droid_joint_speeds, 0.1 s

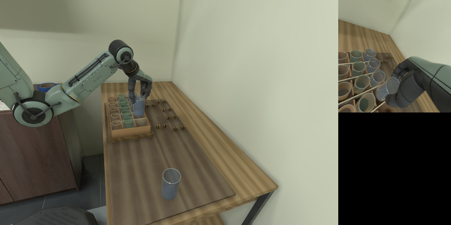R joints 42 12 116 16 -94 -21, 510 -288 972, 0 0 -100, 97 -25 0, 52, tips 20 19 149, 31 90 150, 8 90 150, -13 51 67. Torso joints 699. Base. Camera -159 -619 1331, 84 21 -50, 30 -95 10

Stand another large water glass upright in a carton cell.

[0.00, -0.03, -0.04, 0.00, 0.07, -0.02, 0.68, 0.000, 0.000, 0.000, 0.000, 0.000, 0.000, 0.000, 0.000, 0.000, 0.000, 0.000, 0.000, -0.001, 0.000, 0.000, 0.00]
